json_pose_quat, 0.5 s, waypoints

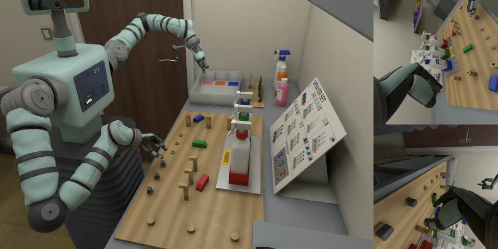R 338 -46 84, 71 0 -71, 0 100 0, 21, tips 12 16 104, 13 63 106, 5 37 62. L 428 337 271, 28 20 -94, -57 82 0, 0, tips 18 -37 67, 14 -40 105, 5 -37 62. Base. Camera 635 -724 647, -24 82 -52, 97 24 -5
{"right": {"position": [0.338, -0.046, 0.084], "rotation": [0.382, -0.001, 0.924, 0.000], "gripper": 0.021, "thumb": [0.012, 0.016, 0.104], "index": [0.013, 0.063, 0.106], "middle": [0.005, 0.037, 0.062]}, "left": {"position": [0.428, 0.337, 0.271], "rotation": [0.166, -0.296, 0.939, 0.052], "gripper": 0.000, "thumb": [0.018, -0.037, 0.067], "index": [0.014, -0.040, 0.105], "middle": [0.005, -0.037, 0.062]}, "base": [0.000, 0.000, 0.000]}

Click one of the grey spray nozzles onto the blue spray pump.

{"right": {"position": [0.303, -0.043, 0.055], "rotation": [0.382, -0.002, 0.924, 0.001], "gripper": 0.022}, "left": {"position": [0.428, 0.337, 0.270]}}
